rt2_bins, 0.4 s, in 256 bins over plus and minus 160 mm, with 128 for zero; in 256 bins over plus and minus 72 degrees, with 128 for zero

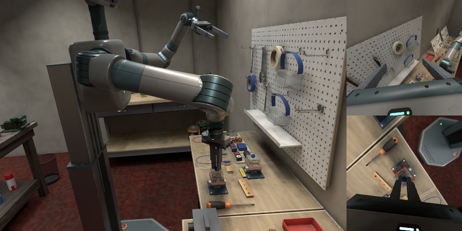R 518 -103 115, -1 0 -100, -70 71 0, 17. L 624 314 693, 63 -63 -46, -71 -71 0, 128. Base. Camera 364 -1041 700, -3 95 -32, 100 0 -9

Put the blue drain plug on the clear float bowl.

0 127 128 127 127 128 117 254 128 128 128 128 128 128 0 128 128 128
